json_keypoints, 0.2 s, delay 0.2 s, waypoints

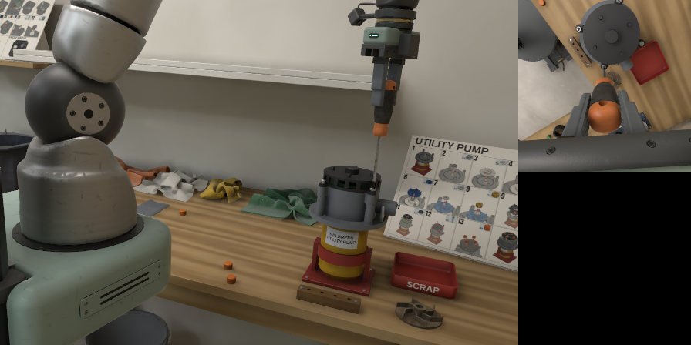R 486 -267 391, 1 0 -100, 95 -30 1, 31. Base. Camera -325 -480 448, 84 48 -25, 51 -86 7
{"arm": {"points": [484.6, -267.0, 511.4, 461.9, -259.5, 391.1, 510.5, -274.7, 391.8]}, "base": [0.0, 0.0, 0.000]}

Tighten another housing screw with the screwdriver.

{"arm": {"points": [484.2, -267.1, 507.8, 473.0, -251.9, 387.5, 499.9, -283.6, 388.2]}, "base": [0.0, -0.2, 0.000]}
